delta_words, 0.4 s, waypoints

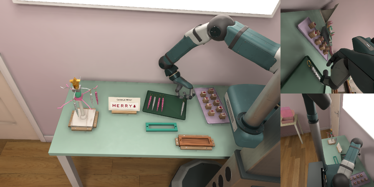R 299 817 746, 6 88 -47, 94 -21 -27, 6, tips 18 32 107, 18 62 108, 6 43 74. Base. Camera 872, 4 72 69, 100 -6 0

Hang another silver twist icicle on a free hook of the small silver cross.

R down 47 near 1 tipaway 0 open 1t500500500i500499500m500500500 B500500500
